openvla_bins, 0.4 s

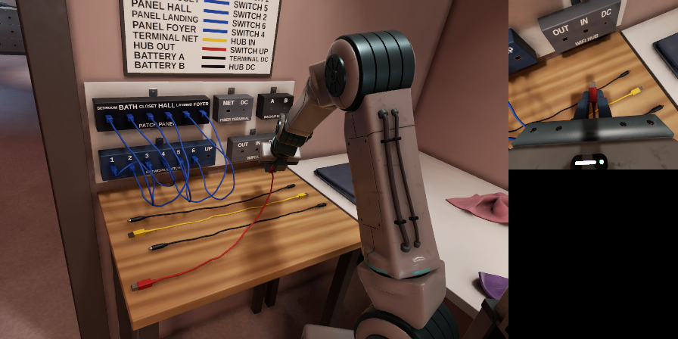R 52 -5 987, -19 40 90, 98 3 19, 14. Base. Camera 555, 11 -89 -45

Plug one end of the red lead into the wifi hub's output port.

93 105 176 149 84 113 0 128 128 128
